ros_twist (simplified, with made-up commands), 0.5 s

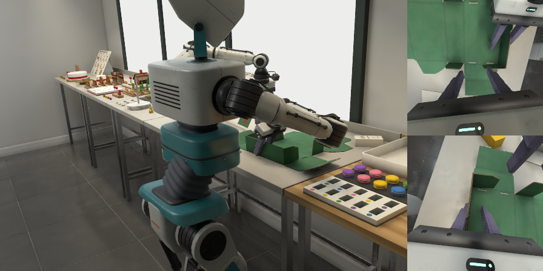R 411 113 18, 6 54 -84, 100 -2 6, 37. L 500 193 121, 0 -4 -100, -98 -17 1, 70. Base. Camera -600 -1045 582, 51 81 -30, 83 -55 -6

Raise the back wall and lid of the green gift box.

right_twist: {linear: {x: 0.000, y: 0.000, z: 0.000}, angular: {x: 0.00, y: 0.00, z: 0.00}}
right_gripper: {position: 0.036}
left_twist: {linear: {x: 0.160, y: 0.014, z: -0.026}, angular: {x: 0.04, y: 0.06, z: -0.87}}
left_gripper: {position: 0.070}
cmd_vel: {linear: {x: 0.000, y: 0.000}, angular: {z: 0.000}}
